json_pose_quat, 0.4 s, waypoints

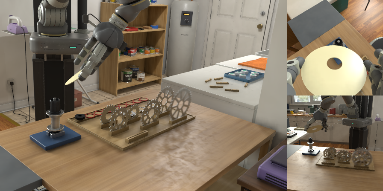R 715 97 258, 1 -56 -83, -99 12 -9, 135, tips 0 -82 176, 30 95 176, 0 77 179, -30 95 176. Base. Camera 1738 -1 529, -91 27 -32, 26 96 7
{"arm": {"position": [0.715, 0.097, 0.258], "rotation": [0.190, 0.626, -0.722, 0.224], "gripper": 0.135, "thumb": [0.000, -0.082, 0.176], "index": [0.030, 0.095, 0.176], "middle": [0.000, 0.077, 0.179], "ring": [-0.030, 0.095, 0.176]}, "base": [0.000, 0.000, 0.000]}

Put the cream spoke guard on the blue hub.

{"arm": {"position": [0.702, 0.033, 0.237], "rotation": [0.252, 0.684, -0.574, 0.374], "gripper": 0.120, "thumb": [0.000, -0.071, 0.179], "middle": [0.000, 0.063, 0.181]}}
